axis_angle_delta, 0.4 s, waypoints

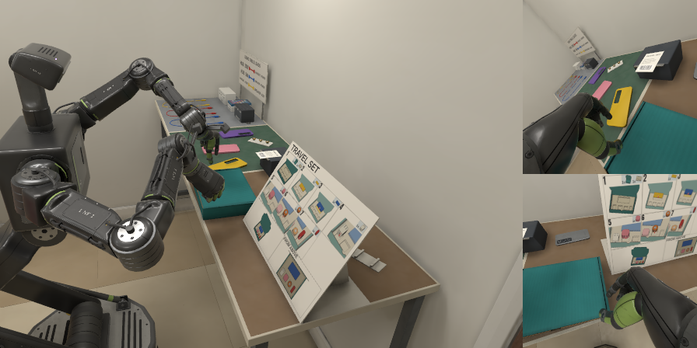R 470 -121 105, 5 55 -84, 83 -48 -26, 13, tips 15 25 125, 15 64 126, 6 43 74, -10 40 66, -21 39 60. L 525 125 106, 11 10 -99, -49 -86 -14, 27, tips 15 -16 125, 15 -74 126, 6 -43 74, -10 -40 66, -21 -39 60. Base. Camera 310 -1076 680, 28 84 -47, 96 -29 6

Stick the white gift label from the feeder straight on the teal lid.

right position: 1.8 0.1 0.4; rotation: -0.34 0.00 0.94 29.0; gripper: 0.0; thumb: 0.1 1.7 -0.4; index: 0.2 -1.4 -0.5; middle: 0.0 0.0 0.0; ring: 0.0 0.0 -0.1; little: 0.0 0.1 -0.1
left position: 5.7 1.5 0.1; rotation: 0.47 -0.42 -0.78 30.3; gripper: 0.8; thumb: 0.0 -1.2 -0.1; index: 0.1 1.2 -0.1; middle: 0.0 0.0 0.0; ring: 0.0 0.0 0.0; little: 0.0 0.0 0.0
base: 0.0 0.0 0.0
